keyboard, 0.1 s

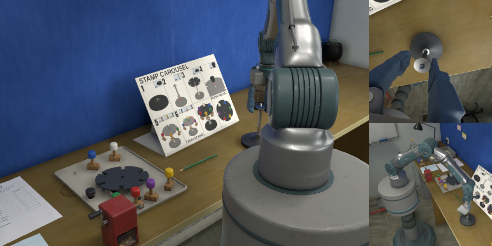R 287 614 1401, 0 100 0, 99 0 17, 45. Base. Camera 755, -1 43 90, 100 1 0

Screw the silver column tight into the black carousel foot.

-
